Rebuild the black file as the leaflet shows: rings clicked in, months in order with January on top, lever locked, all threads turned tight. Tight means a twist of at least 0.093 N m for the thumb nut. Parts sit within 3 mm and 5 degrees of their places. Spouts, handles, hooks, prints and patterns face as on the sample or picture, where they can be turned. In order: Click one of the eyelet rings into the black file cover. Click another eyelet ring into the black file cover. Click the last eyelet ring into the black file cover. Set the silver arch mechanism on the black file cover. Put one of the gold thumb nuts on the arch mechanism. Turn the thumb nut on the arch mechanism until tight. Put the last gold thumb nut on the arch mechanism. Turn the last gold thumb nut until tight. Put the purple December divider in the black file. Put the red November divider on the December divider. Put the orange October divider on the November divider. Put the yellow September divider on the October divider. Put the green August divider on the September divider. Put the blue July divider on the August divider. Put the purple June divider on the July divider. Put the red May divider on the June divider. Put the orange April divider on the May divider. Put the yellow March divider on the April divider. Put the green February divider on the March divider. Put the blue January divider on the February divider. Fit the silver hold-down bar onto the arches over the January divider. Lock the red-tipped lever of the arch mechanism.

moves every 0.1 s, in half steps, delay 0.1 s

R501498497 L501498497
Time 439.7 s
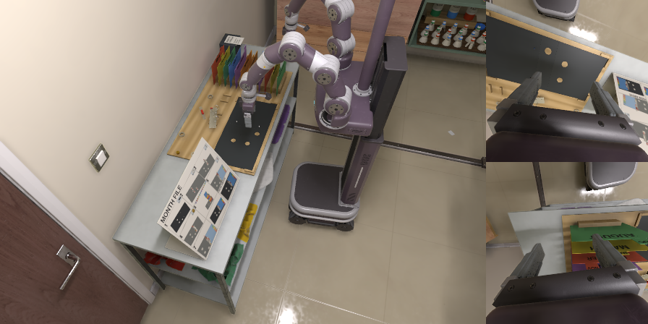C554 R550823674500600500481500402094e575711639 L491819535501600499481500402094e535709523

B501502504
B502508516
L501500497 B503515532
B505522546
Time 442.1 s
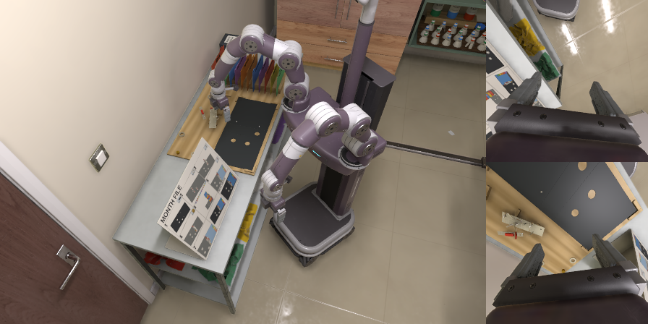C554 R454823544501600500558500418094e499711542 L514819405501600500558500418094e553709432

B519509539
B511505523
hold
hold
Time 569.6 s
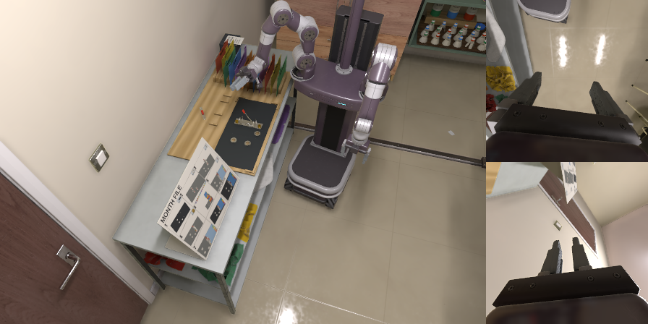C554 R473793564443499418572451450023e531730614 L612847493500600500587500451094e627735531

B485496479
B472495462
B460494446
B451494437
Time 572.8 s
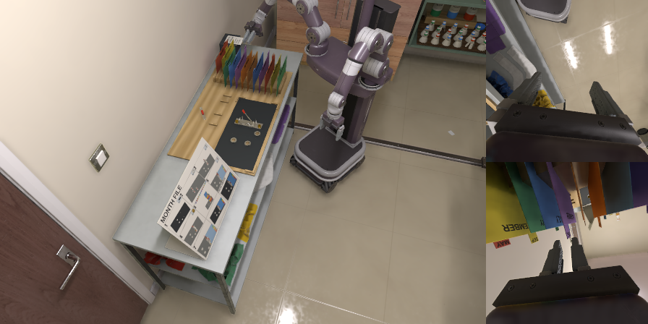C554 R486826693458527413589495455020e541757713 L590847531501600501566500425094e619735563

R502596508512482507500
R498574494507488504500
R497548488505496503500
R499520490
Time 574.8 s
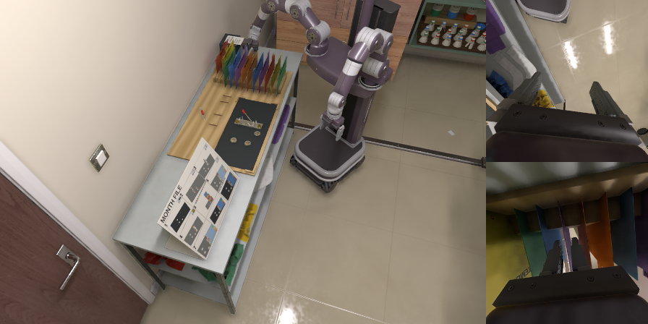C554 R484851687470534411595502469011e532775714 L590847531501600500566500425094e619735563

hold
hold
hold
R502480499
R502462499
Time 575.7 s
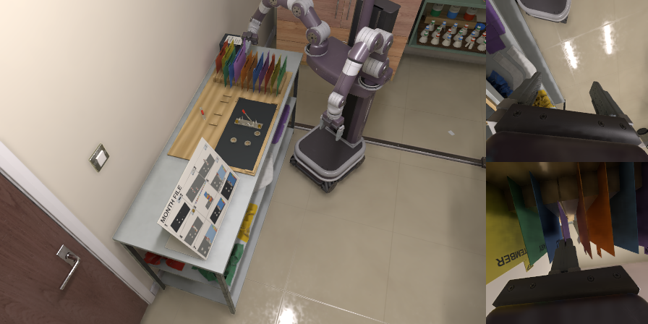C554 R484837687469534411595502468001e534766711 L590847531501600500566500425094e619735563

R473396464483512492500
R467400453479516492500
R467404443477518492500
R468408434474520491500
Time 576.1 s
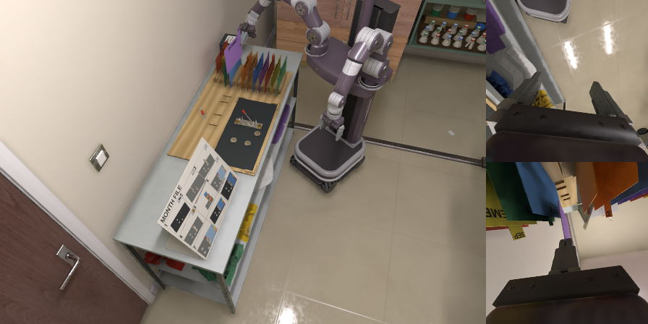C554 R477816679462525411591492459001e537752704 L590847531501600500566500425094e619735563

R470414426474522489500
R474422420473524487500
R480432416471524488500
R485442413471524488500
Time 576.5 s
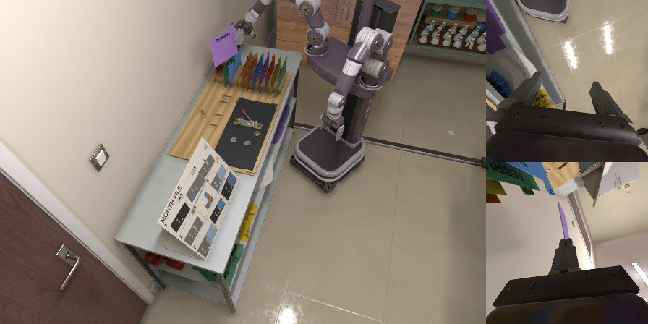C554 R471801665451515414583478449001e541741693 L590847531501600500566500425094e619735563

R491454411471524488500
R497464411473524487500
R503476412473524487500
R509484412473524487500
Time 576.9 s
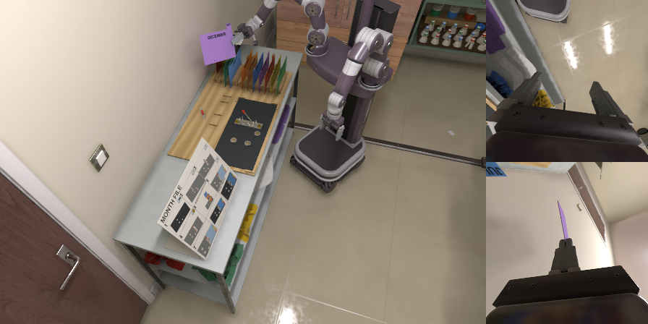C554 R468790644435503424568457441001e545734679 L590847531501600500566500425094e619735563

R516496414473524485500
R521504417473524485500
R528514419473524485500
R533524421473524487500
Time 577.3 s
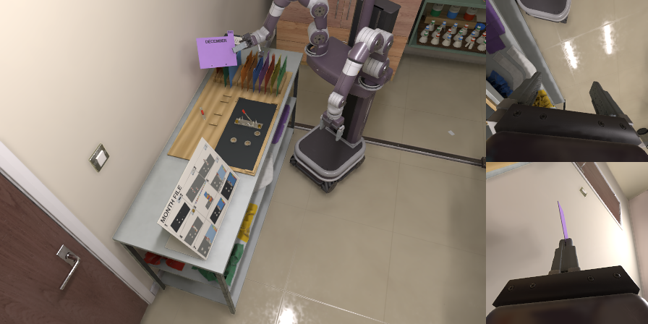C554 R471790626422496437551439440001e549732666 L590847531501600500566500425094e619735563

R539532428473524487500
R543540433473522485500
R549548440473522485500
R553554445473524485500
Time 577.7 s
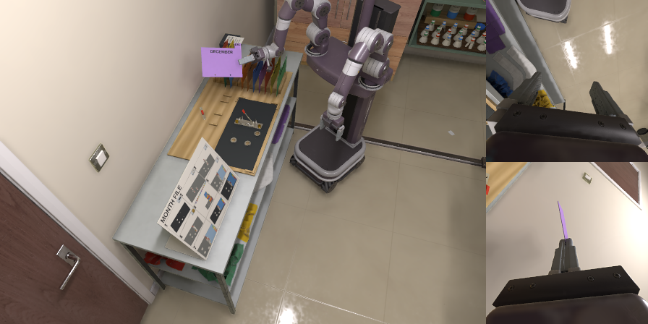C554 R479798611412494453534423446001e551735651 L590847531501600500566500425094e619735563

R558562450473524485500
R562568455473522485500
R563574460473522485500
R566580468473522485500
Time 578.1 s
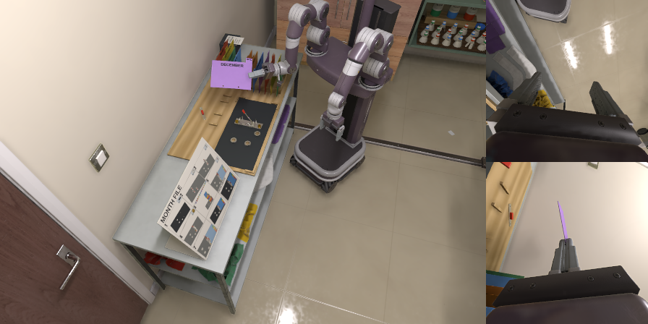C554 R491811600405496469517411458000e554744631 L590847531501600500566500425094e619735563

R567584474473522487500
R565586481473522487500
R562590484473520487500
R559592487476520488500
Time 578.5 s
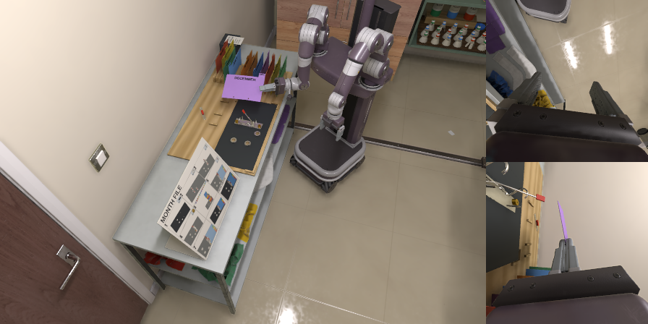C554 R504827595401500484504404473000e565759613 L591847531501600500566500425094e619735563

R550590487480516489500
R538584487483514491500
R521564487
R507542490495504497500
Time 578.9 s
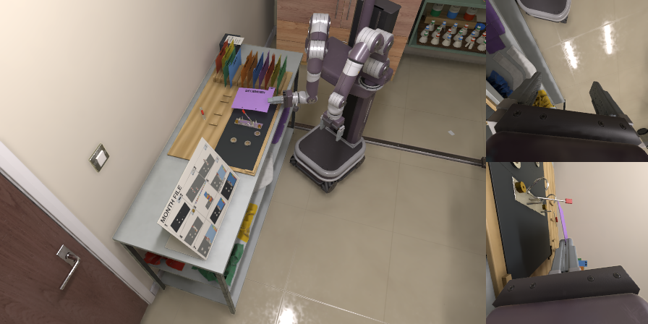C554 R515848592400506497495401490000e574775603 L591848531501600501566500425094e619735563

R501520496
hold
R501498502499498498500
hold
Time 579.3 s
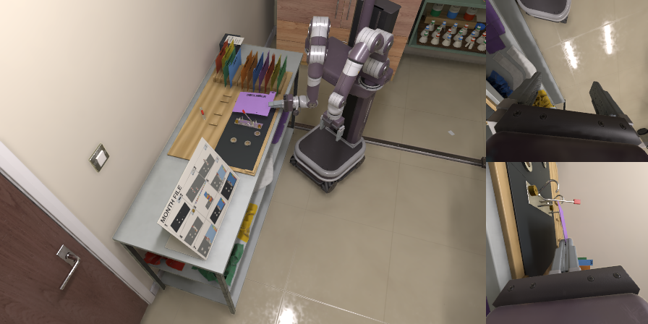C554 R515852591400506498494401491000e575780601 L591848531501600501566500425094e619735563

hold
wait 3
R499498502
hold
hold
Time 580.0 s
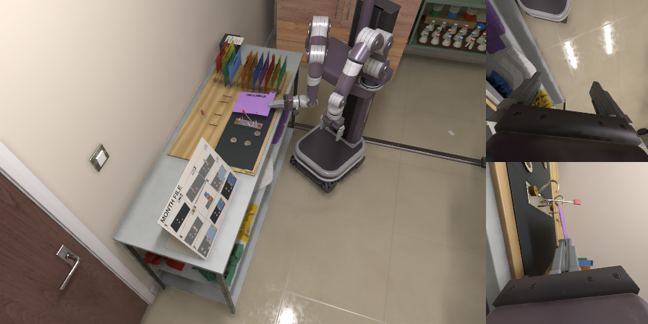C554 R515852591400507497493401491000e575780601 L591848531501600501566500425094e619735563

hold
R496504487
R494508473
R494508473
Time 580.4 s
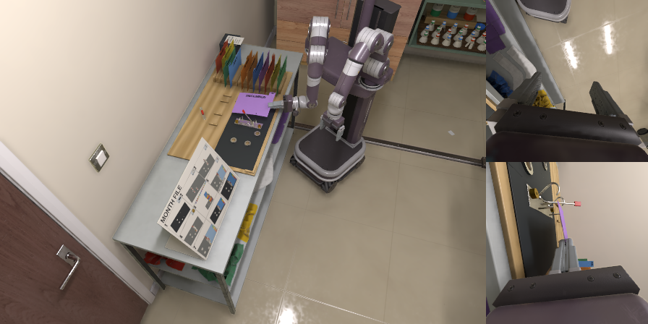C554 R514852589400507498493401491000e575780601 L591847531501600501566500425094e619735563

R497506482500498500500
R498506492
R500510500
R501516502
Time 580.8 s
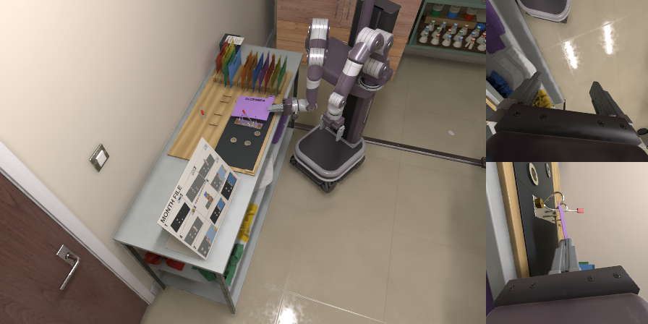C554 R514854585400507497494401491000e574783600 L591848531501600501566500425094e619735563

R501520502
R501522502
R501522502
R502522501
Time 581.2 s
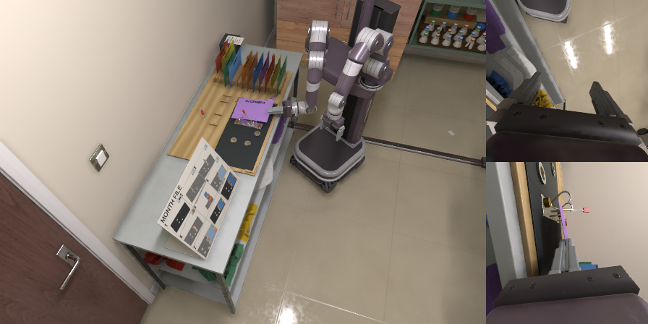C554 R514859585400507497494401491000e574787599 L591848531501600501566500425094e619735563

R502520501
hold
R501502502
hold
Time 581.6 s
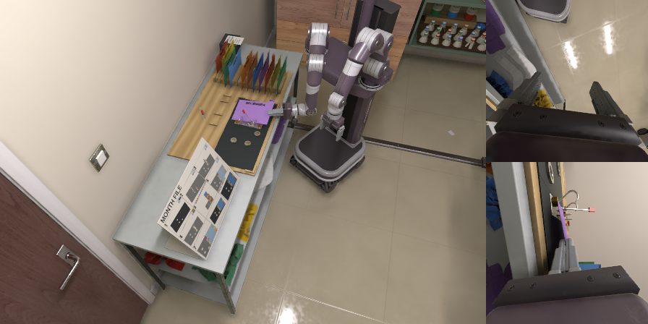C554 R514862585400507497494401491000e574791599 L591848531501600501566500425094e619735563

hold
R501498502500500500510
R500498500500500500509
hold
R501498502
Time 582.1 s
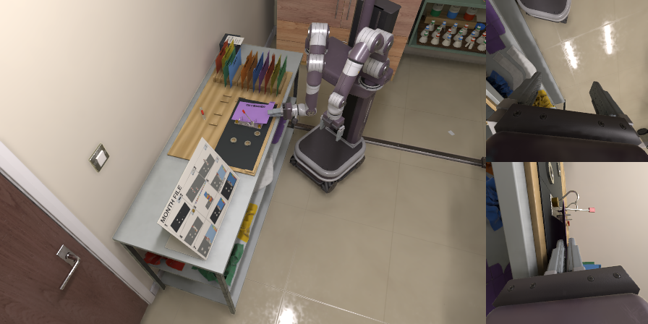C554 R514862585400507497494401491009e574791599 L591848531501600501566500425094e619735563

R508498506
R522498510
R537498514
R549498519
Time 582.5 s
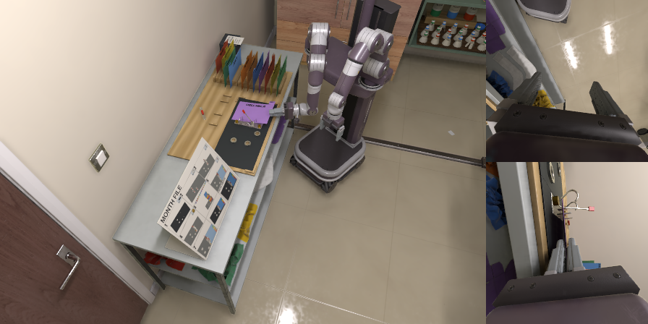C554 R517862586400507497493401491009e576790599 L591848531501600501566500425094e619735563

R545478520
R527446519502498501500
R504418520509494502500
R485400519515488502500
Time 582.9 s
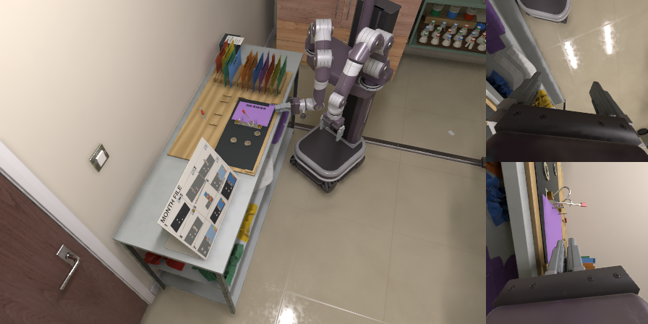C554 R524857589400507496494401490009e583785599 L591848530501600501566500425094e619735563

R468394520520486503500
R454396522524482503500
R444404523527480507500
R438412524529478506500
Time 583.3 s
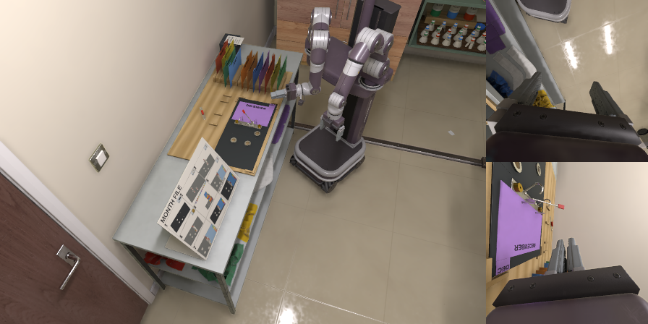C554 R517834593402507484497404473009e577764608 L591848531501600501566500425094e619735563

R438420529529478508511
R441430532529478508500
R446438535529478508500
R448446536529478508500
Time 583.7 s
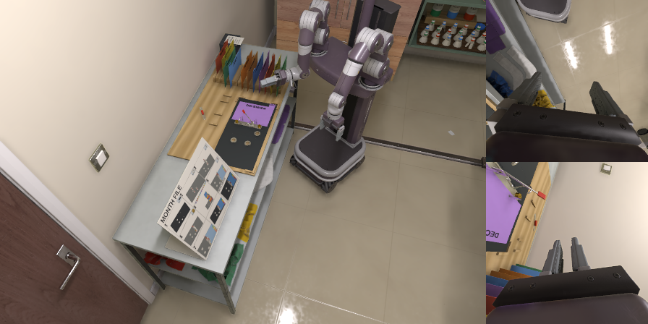C554 R504819598405508469507412454020e565748622 L591848531501600501566500425094e619735563

R454456541529478508500
R459462545529476508500
R467468549529476508500
R474474554529476508500
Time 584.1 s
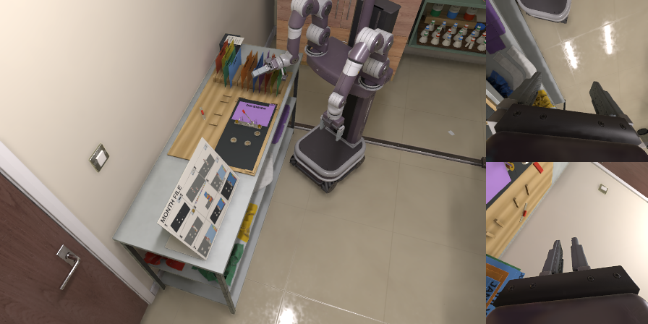C554 R495810607411511456521424438020e558737640 L590848531501600501566500425094e619735563

R480480558530476510500
R487486562528476510500
R495494568528476510500
R502500572528474510500
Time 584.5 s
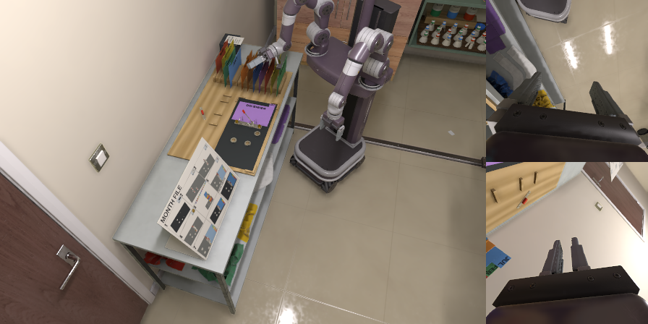C554 R491807619419516444538441429020e556732656 L590848531501600501566500425094e619735563

R512506578526474511500
R522512581524474512500
R529518583524474512500
R536524585525472514500
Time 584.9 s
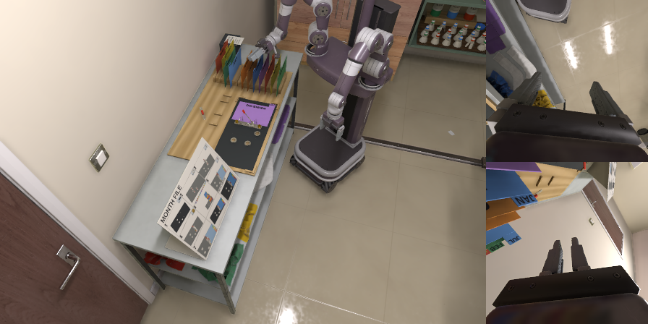C554 R493808633428521434554456428020e556730670 L590847531501600501566500425094e619735563

R545528589523472514500
R551534589520472513500
R557540587520472513500
R560544584519472513500
